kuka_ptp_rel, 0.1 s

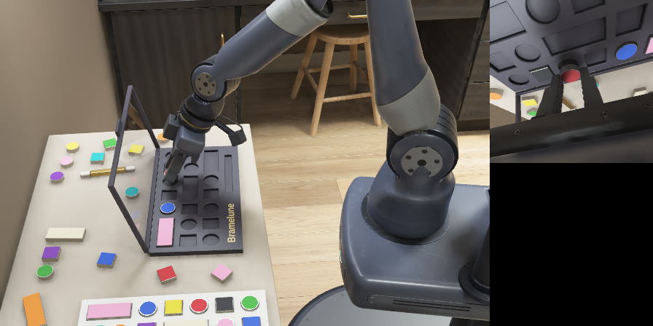R joints 5 27 107 17 22 150, 510 -17 42, 42 7 -91, -17 99 0, 26. Torso joints 409. Base. Camera 252 829 781, 10 -76 -64, -99 -13 -1

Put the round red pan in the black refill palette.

PTP_REL {A1 -0.03, A2 0.54, A3 -0.19, A4 0.24, A5 -0.34, A6 -0.24}
GRIP(21.0)
